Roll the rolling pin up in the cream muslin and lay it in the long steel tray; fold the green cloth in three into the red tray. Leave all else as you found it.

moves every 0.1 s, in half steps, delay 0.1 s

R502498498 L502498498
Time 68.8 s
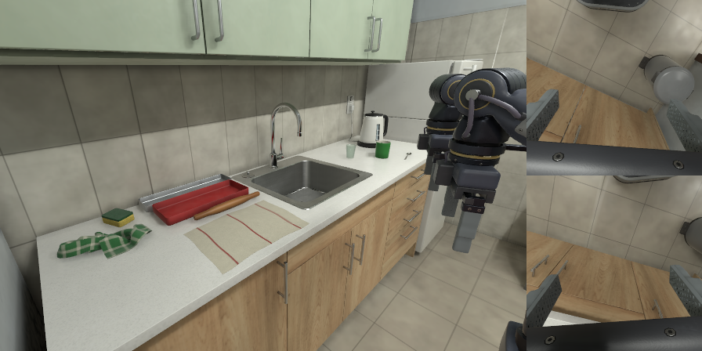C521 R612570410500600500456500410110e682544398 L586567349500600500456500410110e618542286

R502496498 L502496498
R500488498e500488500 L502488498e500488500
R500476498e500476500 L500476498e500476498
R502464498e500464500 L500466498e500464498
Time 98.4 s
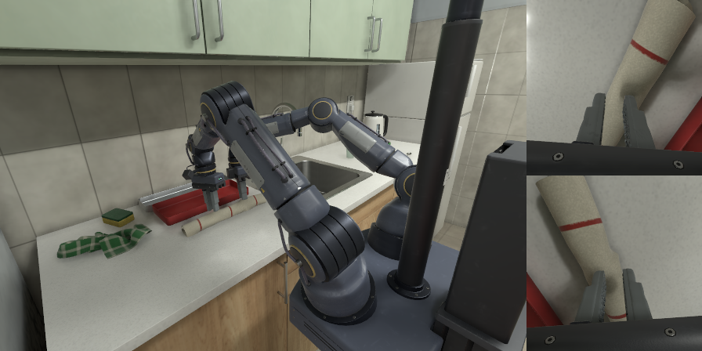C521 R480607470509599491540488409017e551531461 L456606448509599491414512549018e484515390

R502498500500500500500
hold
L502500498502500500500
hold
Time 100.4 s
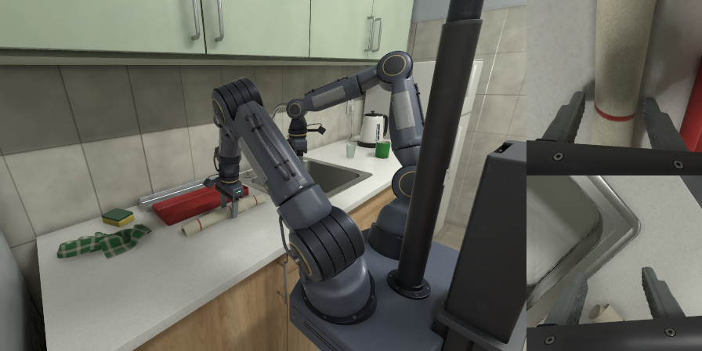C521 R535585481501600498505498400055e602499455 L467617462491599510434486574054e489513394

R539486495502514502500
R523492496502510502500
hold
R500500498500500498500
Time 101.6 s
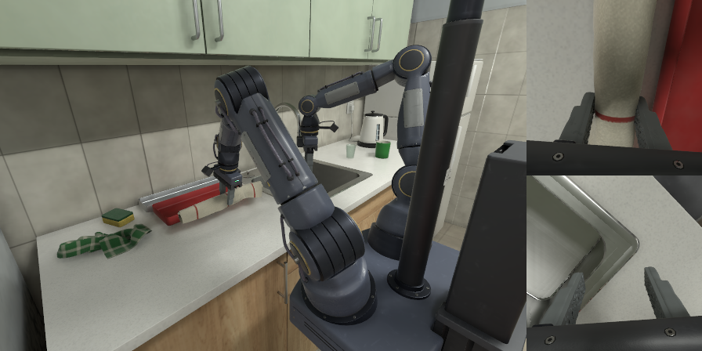C521 R543583481500600500495500400060e610497451 L464604465484597518435475572038e492508388

L430478567517500517500
L423490572517500517500
L425492570518500515500
L425494570518500515500
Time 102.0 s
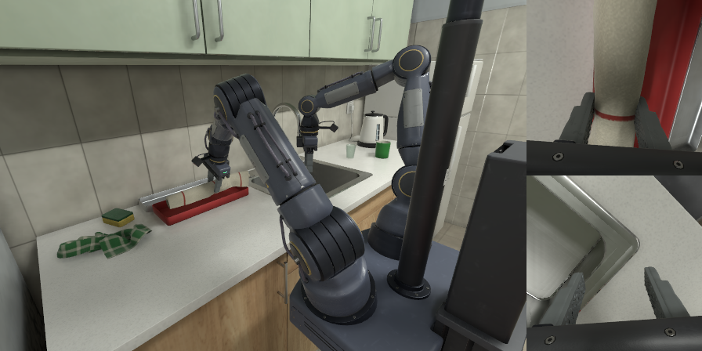C521 R543583481500600500495500400060e610497451 L449598479473592529439460569038e490513394

L425494570519498518500
L427494572519498518500
L427496571518500515500
L430506567518500515500
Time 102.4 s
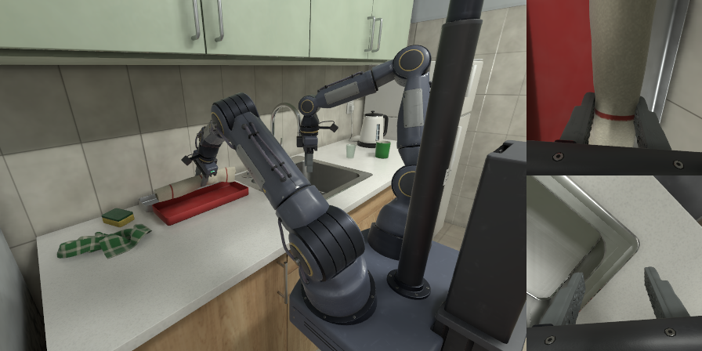C521 R543583481500600500495500400060e610497451 L433597495463584540444445562037e486523403

L434516564518500515500
L444524555516500515500
L455530547512500510500
L465532537
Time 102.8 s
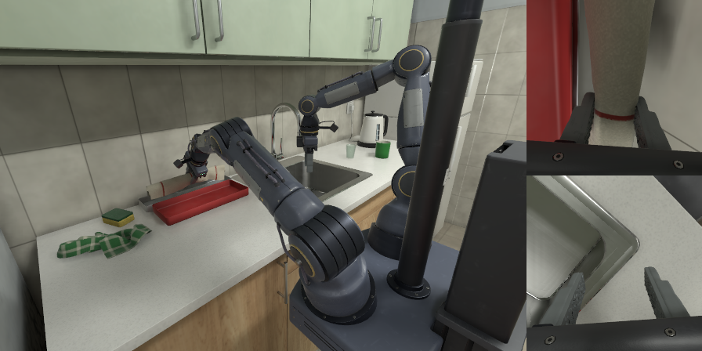C521 R543583481500600500495500400060e610497451 L419600508455575549450433555037e482538412

L475530526502500502500
L485518514
L497504504
hold
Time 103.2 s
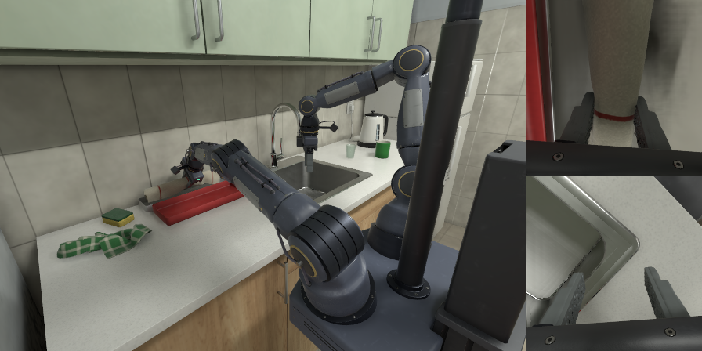C521 R543583481500600500495500400060e610497451 L413606515453572551451431554037e480553417

hold
hold
hold
L497510504
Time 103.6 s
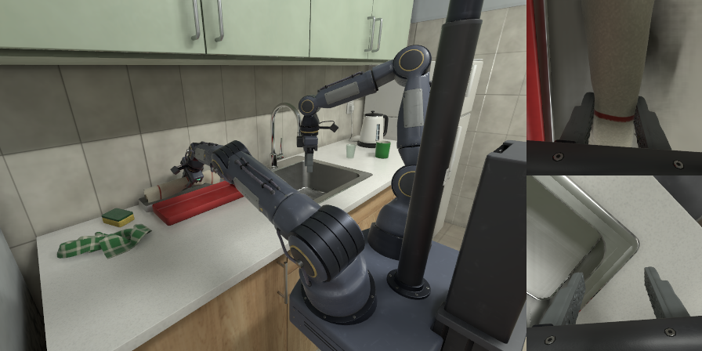C521 R543583481500600500495500400060e610497451 L413606515453572551452431553037e480553418

L494520509
L492530509
L495526505
L503522496
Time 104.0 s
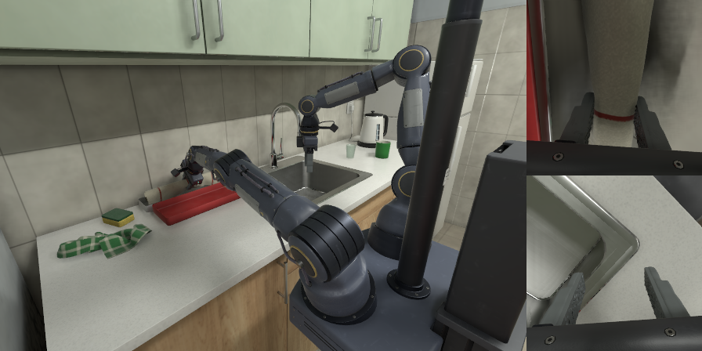C521 R543583481500600500495500400060e610497451 L413609517454572551452431554037e481561420

L510514490502500500510
hold
L503496496
hold
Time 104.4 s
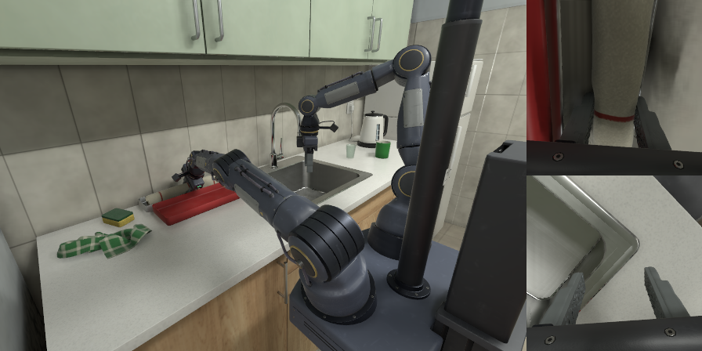C521 R543583481500600500495500400060e610497451 L413614516453572552452430553037e480559419

L500494500
L503490494
L508484489
L518470481
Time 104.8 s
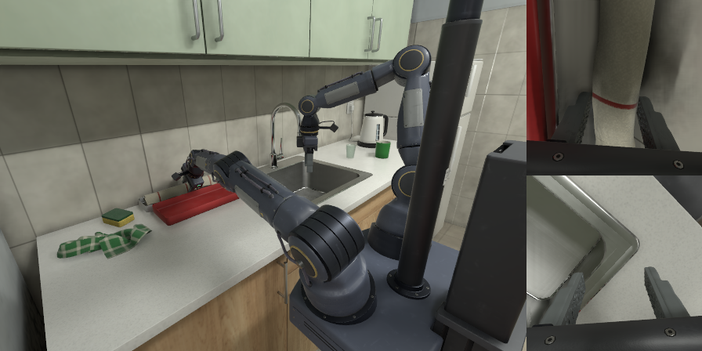C521 R543583481500600500495500400060e610497451 L413613517454572552451430553047e480560419

L522464477
L517472483
L508490491
hold
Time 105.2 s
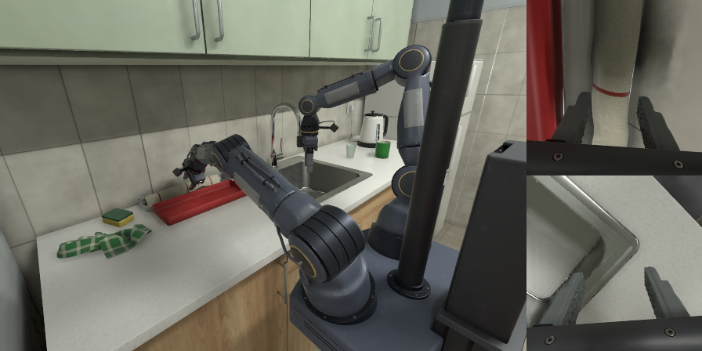C521 R543583481500600500495500400060e610497451 L416607514453572552452430553047e481548416

hold
hold
hold
L501498496
hold
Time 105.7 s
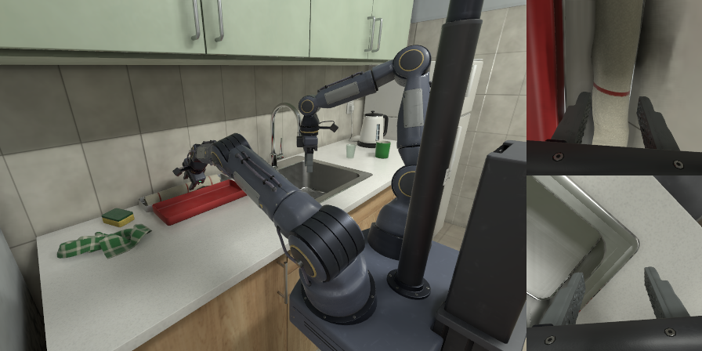C521 R543583481500600500495500400060e610497451 L416607513453572552451430553047e481547416

hold
hold
L513466486
L521436473498500500500
L524418457494500497500
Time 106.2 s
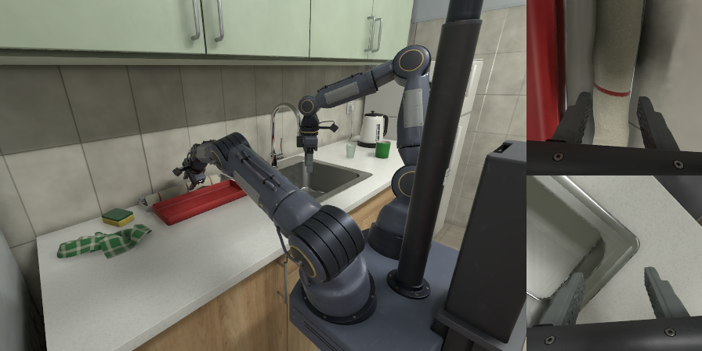C521 R543583481500600500495500400060e610497451 L416605512454572552451431553047e481545415

L520426445491500492500
L503440425488500488500
L487464409486500485503
L471484396484500485500
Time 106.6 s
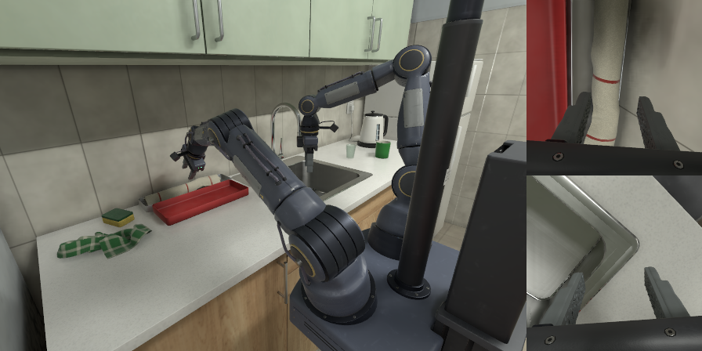C521 R543583481500600500495500400060e610497451 L420590501457577548448436557047e482529405

R500498498 L463500396486500485508
L459508395486500487500
L461510398486500487513
L461508398484500487500
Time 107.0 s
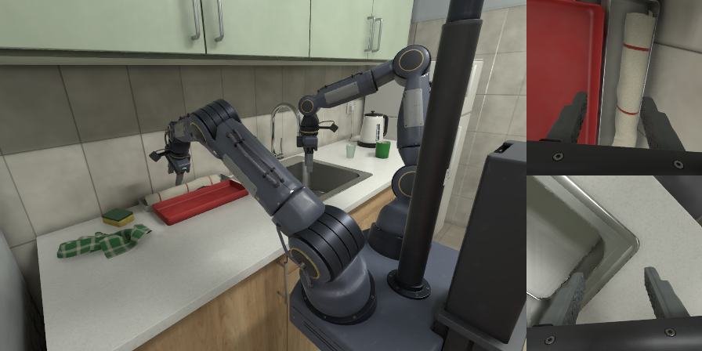C521 R543583481500600500495500400060e610497451 L412589480465585539443447563055e475524392

L461508398484500487506
L461508398486500487500
L461508398486500485505
L461508398486500485500
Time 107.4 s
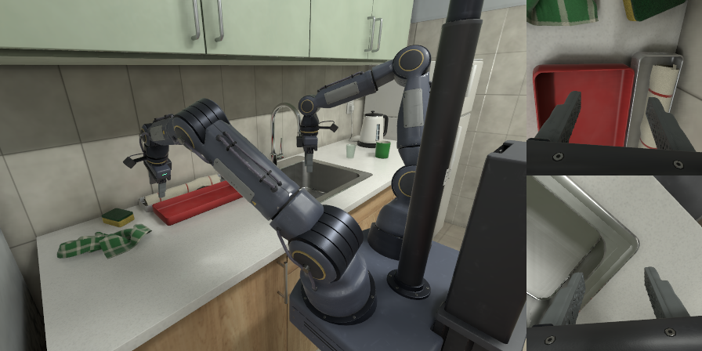C521 R543583481500600500495500400060e610497451 L403591458473592529438460568066e470523383

L459508395486500487506
L461508396486500487500
L463506400486500487503
L464506404484500487500
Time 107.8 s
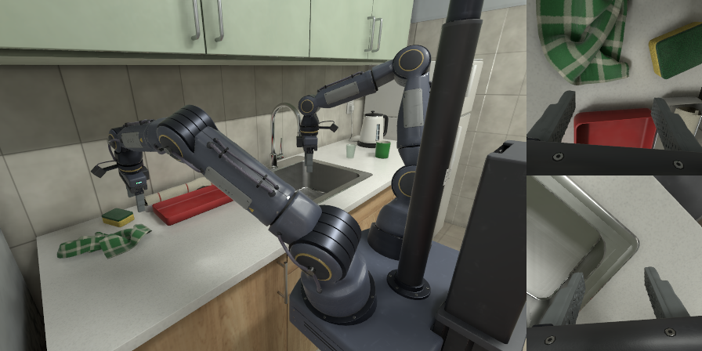C521 R543583481500600500495500400060e610497451 L394593437483596520435474571077e465526375

L467506409484498487500
L473506420486498487500
L476504429486500487500
L481504444486500487500
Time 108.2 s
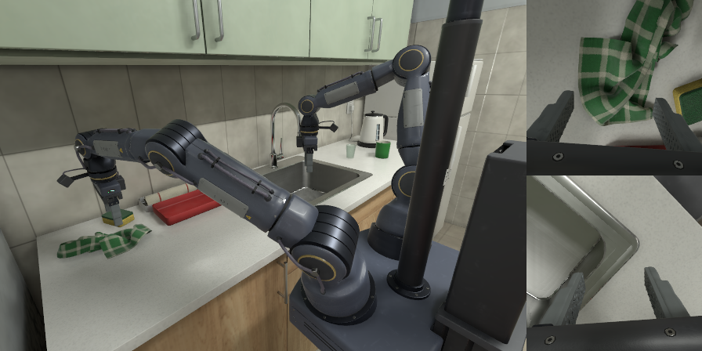C521 R542583481500600500495500400060e610497451 L387595418492599509433488573080e459533373

L487504455486500487500
L494500475
hold
L505496497
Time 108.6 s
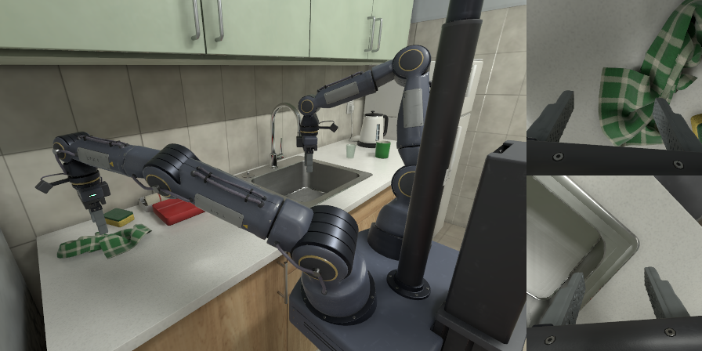C521 R542583481500600500495500400060e610497451 L383596409500600501433500574080e455545377

hold
hold
hold
hold
L504498501
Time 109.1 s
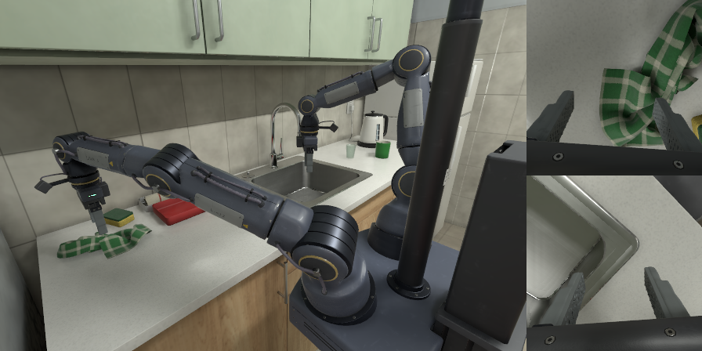C521 R542583481500600500495500400060e610497451 L383596408500600501433500574080e455544376

hold
L504498501
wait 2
L505524505498502500479
L507554509498506500460
L506578511500506500460
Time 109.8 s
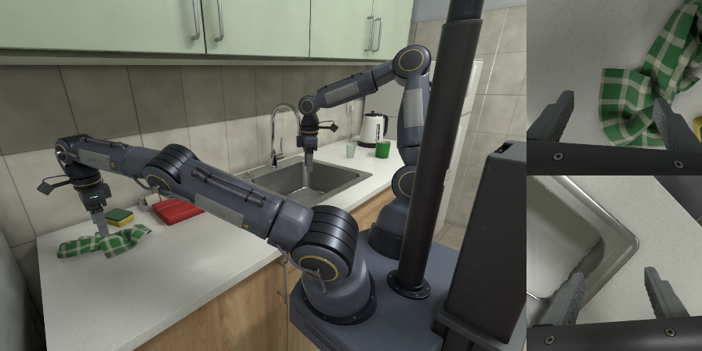C521 R543583481500600500495500400060e610497451 L384599409500600500433500575080e455545377

L503580509502506500460
L503574507500506500462
L503562505500506502500
L504540501500504502500
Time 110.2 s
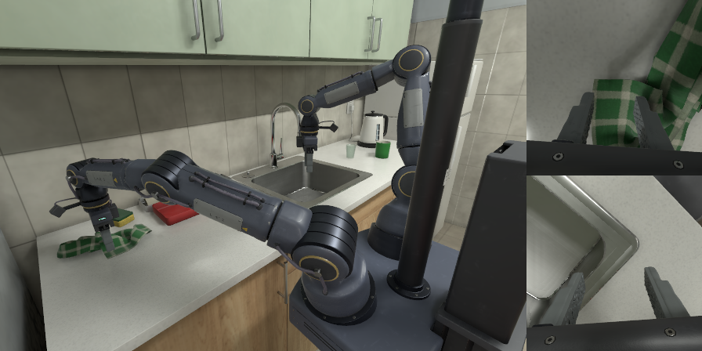C521 R542583481500600500495500400060e610497451 L384616411501600500437501578040e453548376

L504526499
L502512498502502500500
hold
hold
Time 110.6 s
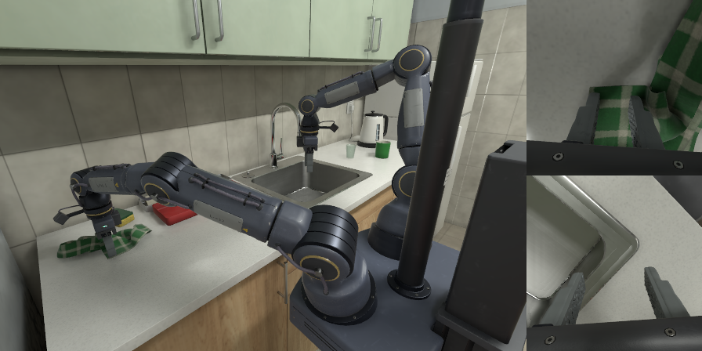C521 R543583481500600500495500400060e610497451 L384620411500600501438499579029e453549376

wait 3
L502504498500500500490
L502502498500500500490
L502502498500500500490
hold
L502502498500500500491
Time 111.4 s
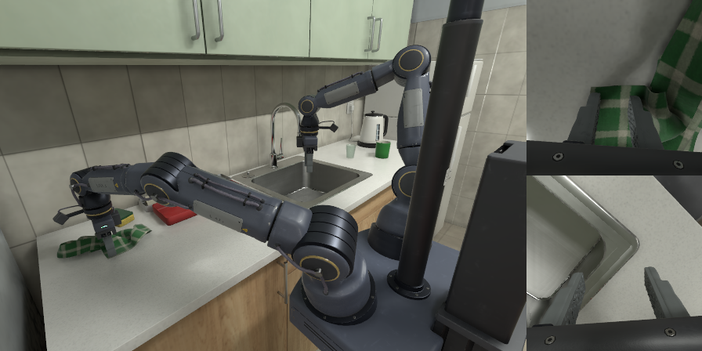C521 R543583481500600500495500400060e610497451 L384620411500600500438500579028e453549376

hold
hold
L502502500500500500496
hold
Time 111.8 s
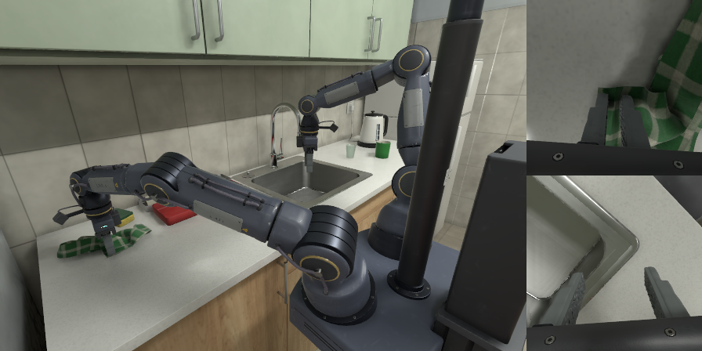C521 R543583481500600500495500400060e610497451 L384620411500600500438500579012e453549376

L504502499
L504502499500500500495
hold
hold
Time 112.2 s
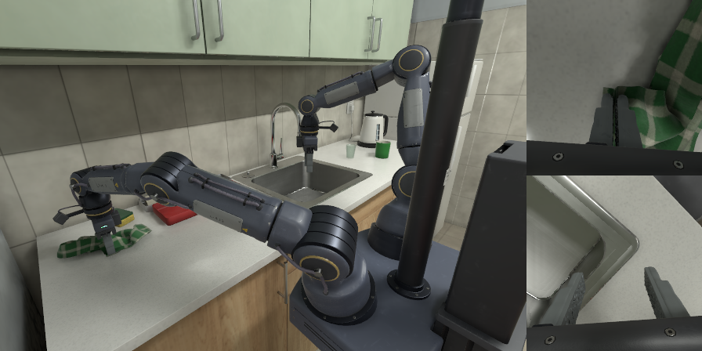C521 R543583481500600500495500400060e610497451 L384620411500600500438500579002e453548376

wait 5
L504486499
L504468499
L507446497504498503500
L507430497509496506500
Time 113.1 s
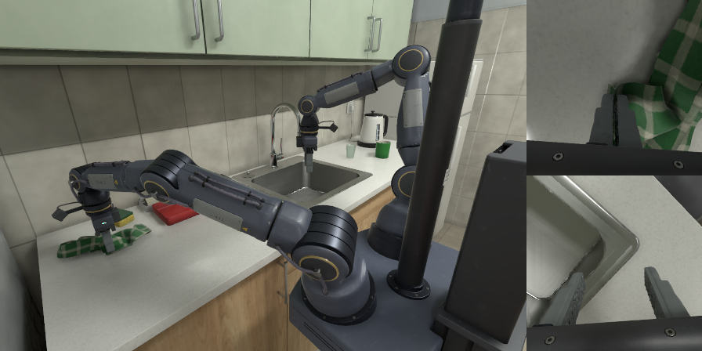C521 R542583481500600500495500400060e610497451 L384616411500600500438500579002e453547376

L509414495511494508500
L511406496513494508500
L513398496518490513500
L513402494524488516500
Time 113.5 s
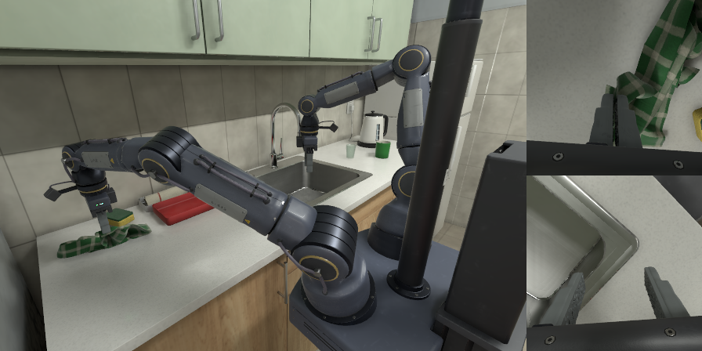C521 R542583481500600500495500400060e610497451 L385598411494599509435489575002e458534370

L514400490527486519500
L516400489527486519500
L518400491527486519500
L518400491527486519500
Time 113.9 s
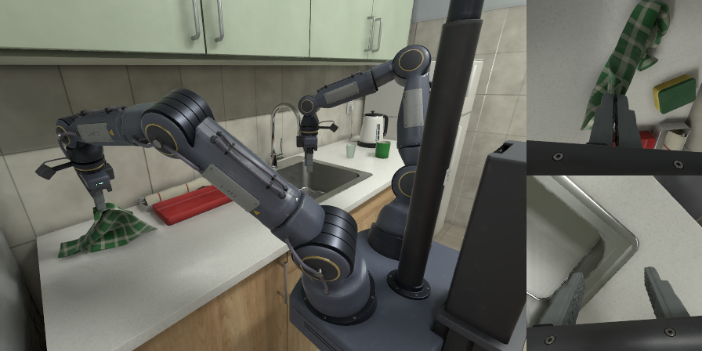C521 R542583480500600500495500400060e610497451 L388578409479594526431467564002e468517358

L520404487522488514500
R500498498500500502500 L520404487514492511500
R493500495496494511500 L520402487511494508500
R485502491492488523497 L523402486509494508500
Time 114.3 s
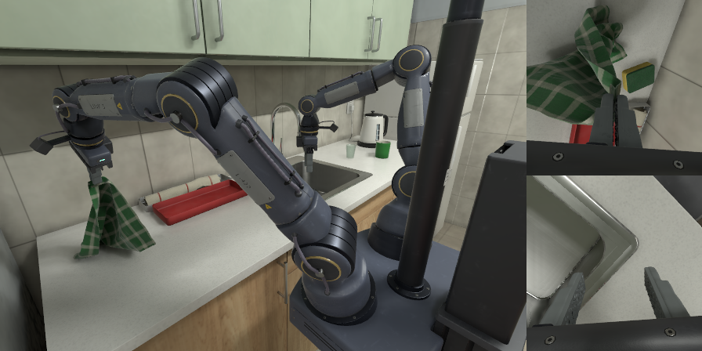C521 R542583480499600500496500400060e610497451 L392557406467587537430451553002e480507349

R480502486489486527500 L525402486505490505500
R478500484489486529500 L527404486502486500500
R474500483489486529500 L530406491500484500500
R473502481489486529495 L538408494500482500500
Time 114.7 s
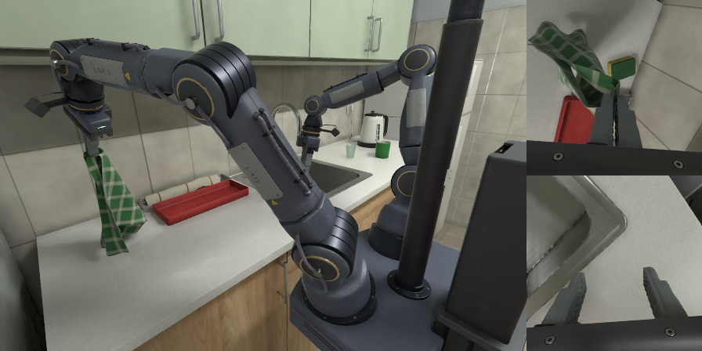C521 R537583478480598491507493401057e614497450 L397537403462585537428448546002e487502346

R473502481489486527500 L548416502500476500500
R473502481489486527500 L561426509500470500500
R471502481489484529500 L574438519500466500500
R473500481489486529497 L582454529500464500500
